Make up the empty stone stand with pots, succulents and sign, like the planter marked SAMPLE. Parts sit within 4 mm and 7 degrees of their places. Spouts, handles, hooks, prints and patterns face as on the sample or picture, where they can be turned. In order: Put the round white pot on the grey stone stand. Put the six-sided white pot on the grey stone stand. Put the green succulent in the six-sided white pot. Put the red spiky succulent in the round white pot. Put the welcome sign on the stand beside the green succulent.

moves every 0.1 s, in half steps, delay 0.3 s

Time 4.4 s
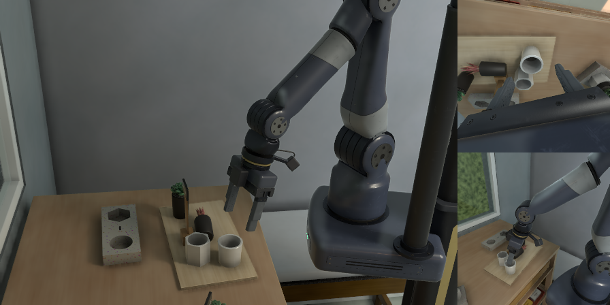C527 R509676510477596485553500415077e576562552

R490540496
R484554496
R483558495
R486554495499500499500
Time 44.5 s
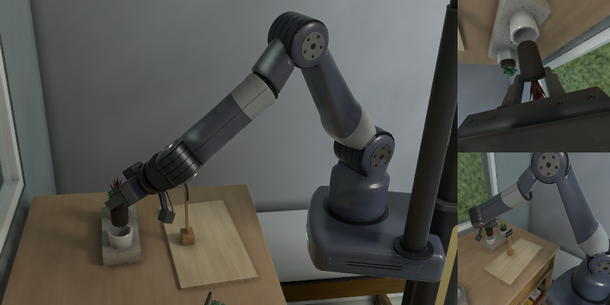C527 R442671519437565542444500417041e536581529

R501500501
R503510500500498497500
R504522501497498494500
R504538501
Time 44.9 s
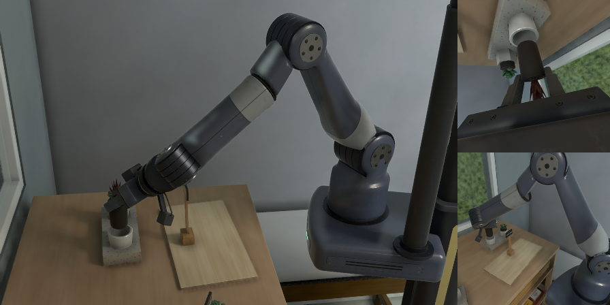C527 R441672519437566542444500417041e536581528

R503548503
R501550501
R501546501
R501534501
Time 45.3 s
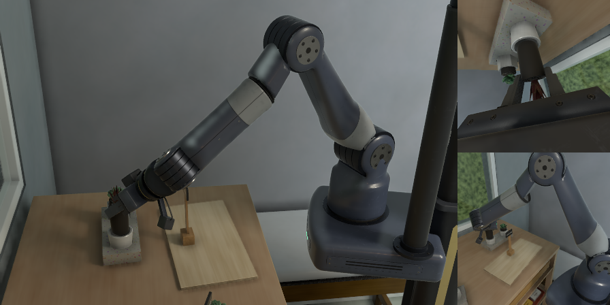C527 R442677519439568541445500417041e534583528

R501520501
R501508501
hold
hold
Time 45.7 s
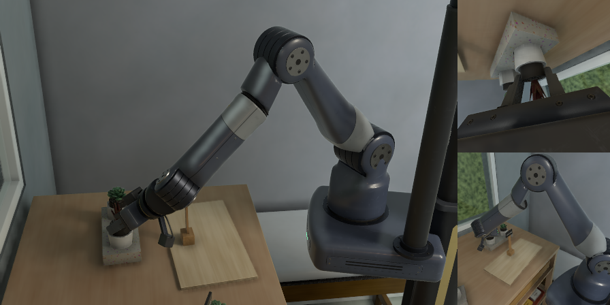C527 R442687519439568541445501417041e530587525

R503502503501500499517
hold
hold
hold
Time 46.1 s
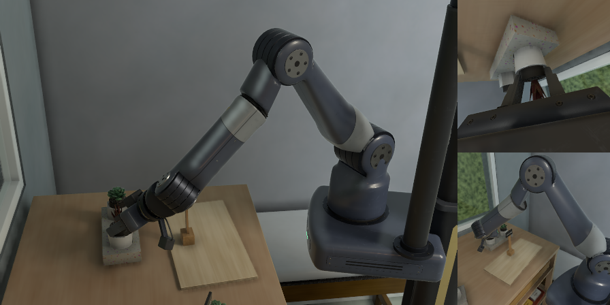C527 R441688519438567541445500417043e529588525

hold
hold
hold
hold
R507488498500500500514
